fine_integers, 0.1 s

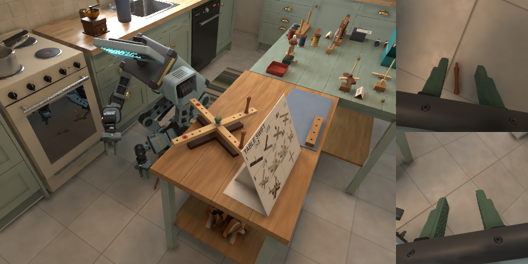R 581 121 519, 45 58 -68, 89 -25 38, 42. L 415 170 207, 11 24 -96, 41 -90 -18, 41. Base. Camera 988 1223 1661, -54 -52 -67, -71 70 3
58114,12110,51854,-20518,-18257,-11851,4174,41504,16997,20670,-28536,-5899,-2362,4050,0,0,0

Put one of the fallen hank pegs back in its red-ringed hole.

58115,12112,51460,-20518,-18259,-11844,4174,41500,16996,20318,-28541,-5898,-2357,4050,6,-3,0
